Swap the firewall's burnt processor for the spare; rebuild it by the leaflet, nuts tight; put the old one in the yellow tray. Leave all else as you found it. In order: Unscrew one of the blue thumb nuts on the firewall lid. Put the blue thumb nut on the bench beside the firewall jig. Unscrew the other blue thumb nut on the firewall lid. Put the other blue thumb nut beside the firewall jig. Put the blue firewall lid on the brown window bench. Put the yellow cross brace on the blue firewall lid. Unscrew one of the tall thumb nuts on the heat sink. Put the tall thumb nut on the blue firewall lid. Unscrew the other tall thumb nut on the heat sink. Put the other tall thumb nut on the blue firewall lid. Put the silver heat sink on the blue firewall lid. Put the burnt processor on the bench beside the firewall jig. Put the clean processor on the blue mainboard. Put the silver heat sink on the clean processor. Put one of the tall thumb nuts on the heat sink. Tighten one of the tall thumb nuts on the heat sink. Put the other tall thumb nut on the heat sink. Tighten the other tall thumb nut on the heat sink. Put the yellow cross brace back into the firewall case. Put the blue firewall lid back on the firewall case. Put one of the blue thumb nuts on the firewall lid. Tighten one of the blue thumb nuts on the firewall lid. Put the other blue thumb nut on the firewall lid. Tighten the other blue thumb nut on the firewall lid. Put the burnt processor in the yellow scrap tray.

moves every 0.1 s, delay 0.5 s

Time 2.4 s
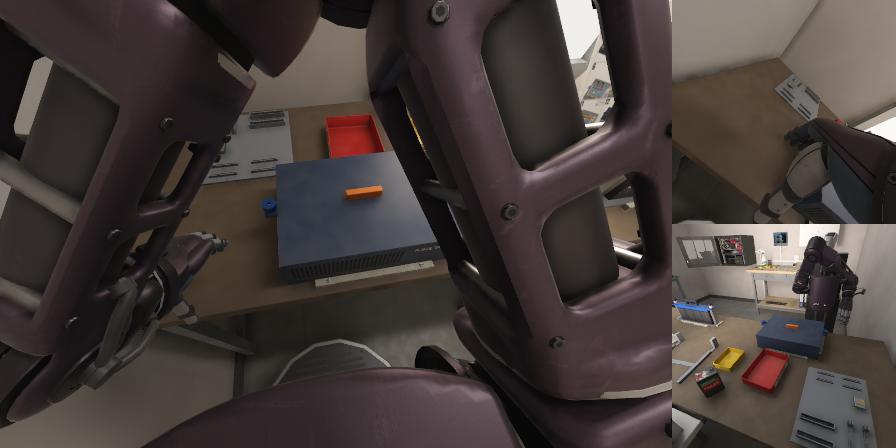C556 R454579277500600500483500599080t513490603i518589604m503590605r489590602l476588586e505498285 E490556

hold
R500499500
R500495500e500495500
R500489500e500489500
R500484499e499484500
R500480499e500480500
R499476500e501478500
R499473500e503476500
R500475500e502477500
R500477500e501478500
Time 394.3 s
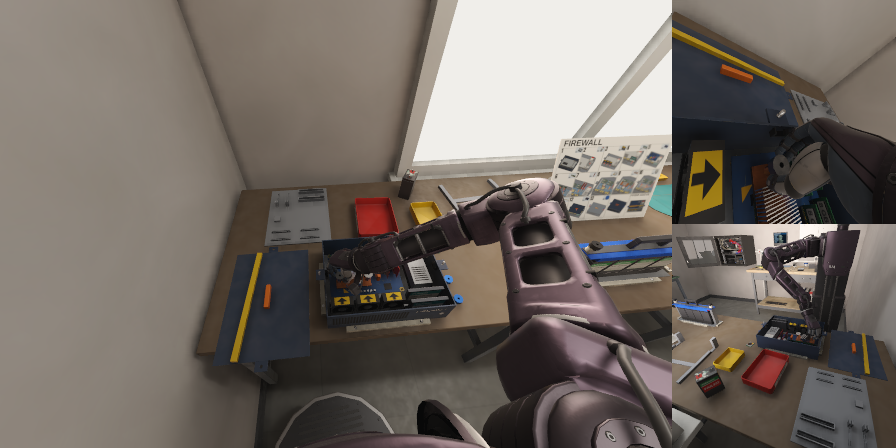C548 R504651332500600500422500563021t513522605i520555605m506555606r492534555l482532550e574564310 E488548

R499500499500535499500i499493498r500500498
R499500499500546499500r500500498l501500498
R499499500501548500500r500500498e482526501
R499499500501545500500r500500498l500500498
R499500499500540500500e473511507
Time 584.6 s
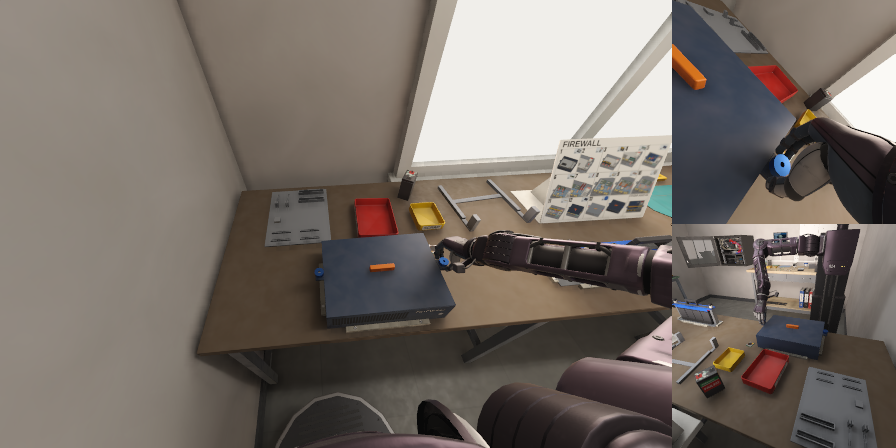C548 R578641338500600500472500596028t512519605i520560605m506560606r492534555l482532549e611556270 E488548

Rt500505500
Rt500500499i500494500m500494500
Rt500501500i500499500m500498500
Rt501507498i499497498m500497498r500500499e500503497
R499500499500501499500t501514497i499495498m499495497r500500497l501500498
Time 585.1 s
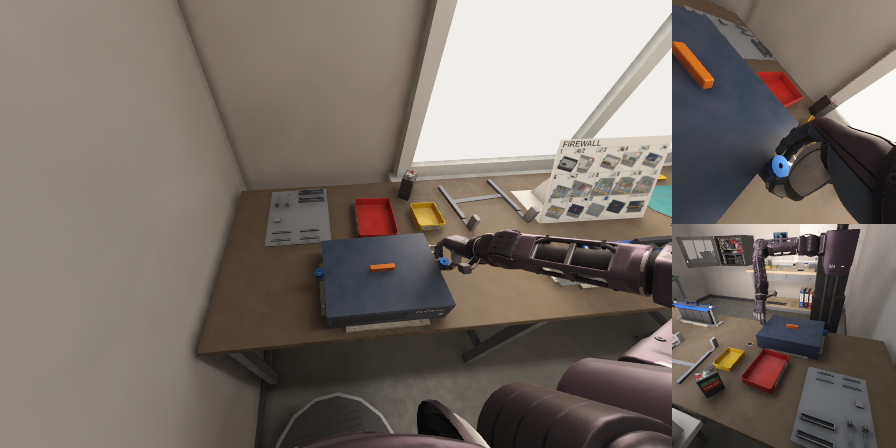C548 R578641338499600500471500596025t513520605i520558605m506558606r492534555l482533550e611556270 E488548

R499500498500512499500t502517495i499493498m499494497
R499500499500526500500m500493497l501500498
R499500500501535500500t502514496i498492498r500500498l501500498
R498500500501543500500r500500498
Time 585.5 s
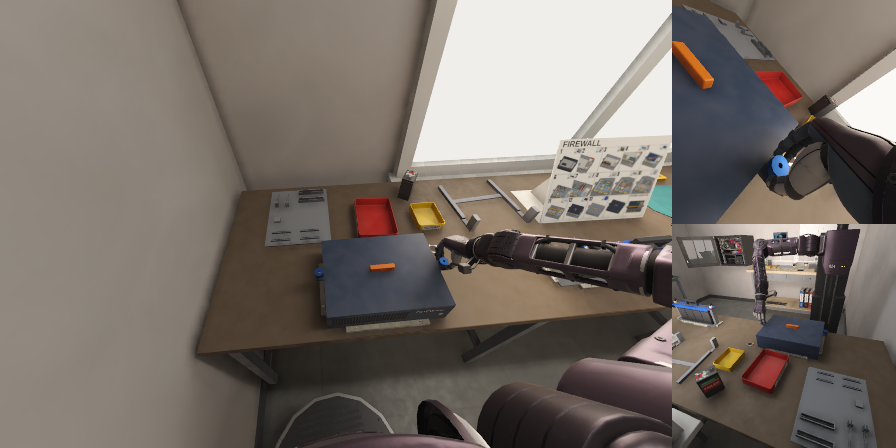C548 R578641338499600500471500596021t512521605i520554606m506554606r492534555l482533550e611556270 E488548

R498499500500551500500r500500498l500500498
R499500501500556500500e483509530
R499500500500557500500r500500498l500500498
R498500500500557500500e473505539
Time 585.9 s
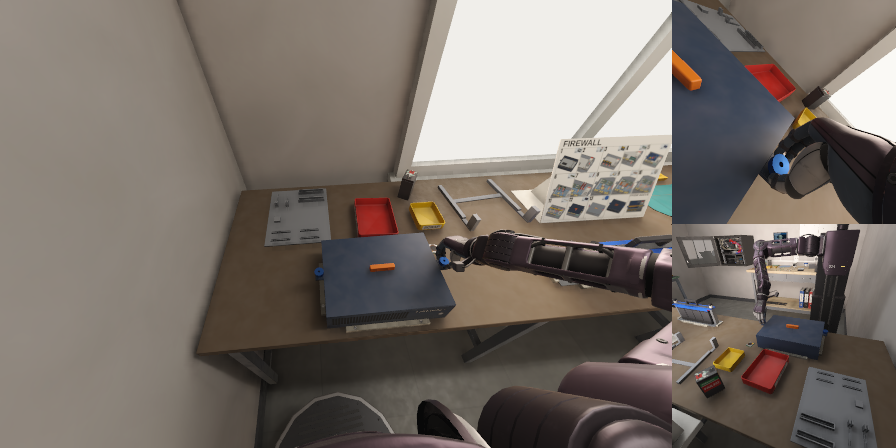C548 R578641338500600499495501600018t512524604i520555605m505554605r492534553l483533548e611557271 E488548

R498501500499557500500e464485548
R499500500499557499500t504515496m499494498r500501498l500501499
R499499500499558499500
R499499500499558499500
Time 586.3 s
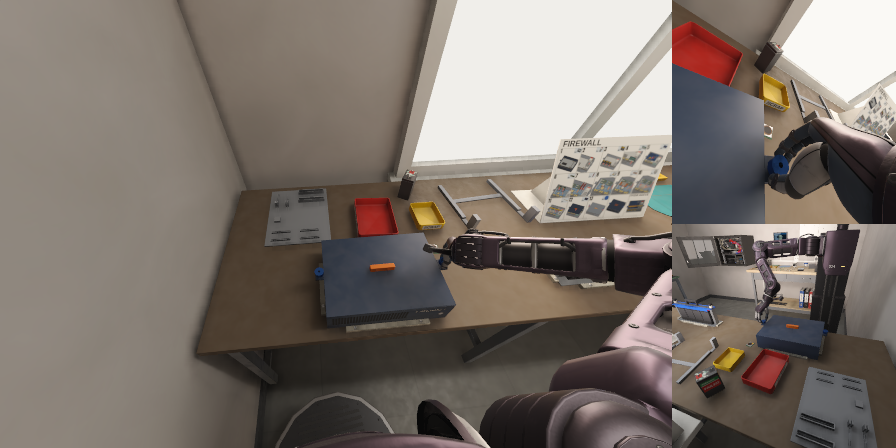C548 R578641338500600500563500578018t511523604i520554605m506553605r492534550l482533545e604560283 E488548

R500499500500557500500
R499499501500542500500
Re488496507
R499499500500505501500
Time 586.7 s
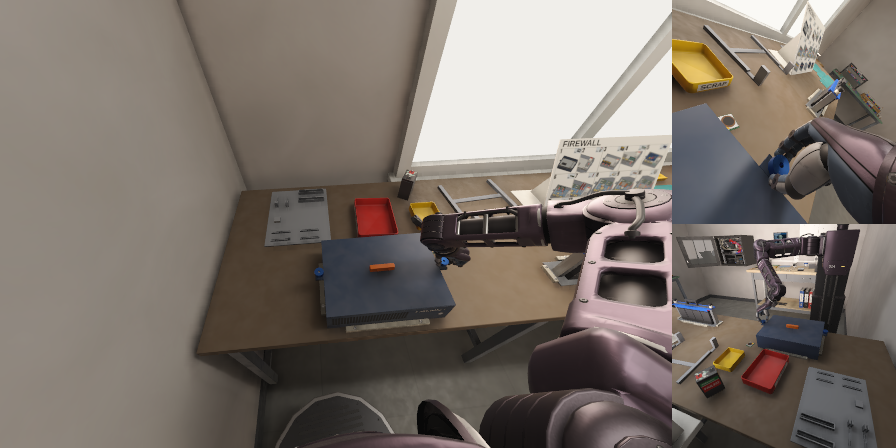C548 R578641338500600500600500507018t512523604i520554605m505554605r492534548l482534544e589554301 E488548

hold
hold
Rt503513497r500501500
R500499500500496500500t501506499i500497499m500497499
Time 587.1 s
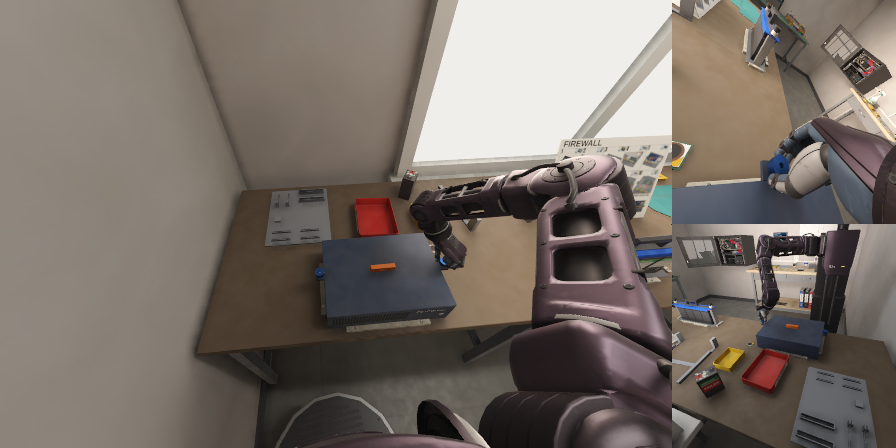C548 R578641338501600500583499444018t512523604i519554605m505554605r492534548l482534544e580552307 E488548

R500499500500477500500t500499500i500501500m500501500r500499500
R500499500501456500500t500498500i500503500m500503500r500499500
R500500500501445500500t500496500i500504500m500504500
R499500499500443500500m500503500
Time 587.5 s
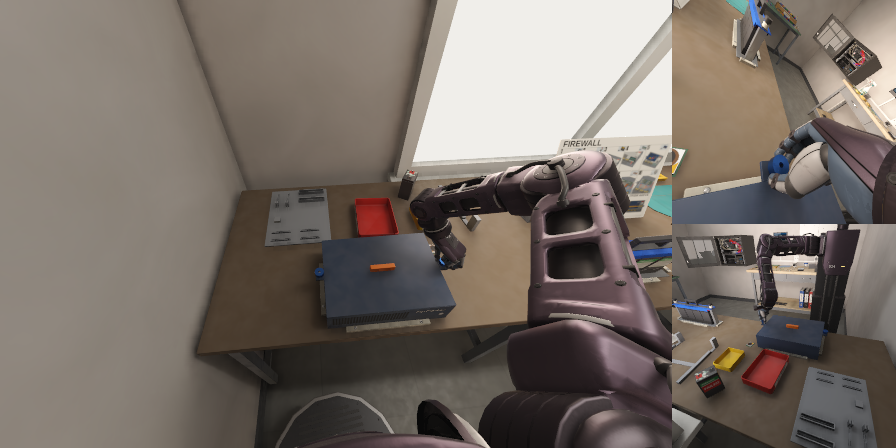C548 R578641338500600500582500443018t512523604i519554605m505554605r492534548l482534544e580552308 E488548

R498500498500443500500e538507469
R498500498500443501500t501500500i500501500m500502500r500500501l500500501e544517459
R499500499500444501500i500501500r500500503
R500499500501444500500r500499503l500499504
